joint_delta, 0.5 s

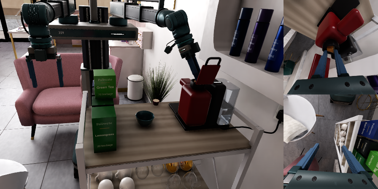R joints 0 145 197 0 -90 0, 794 -170 173, 0 0 -100, 0 100 0, 80. L joints 11 194 150 -20 -64 40, 872 401 209, 37 38 -85, -72 69 -1, 23. Torso joints 903. Camera 1503 15 469, -87 22 -44, 21 98 6

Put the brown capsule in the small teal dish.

L500499499499499500498 T526
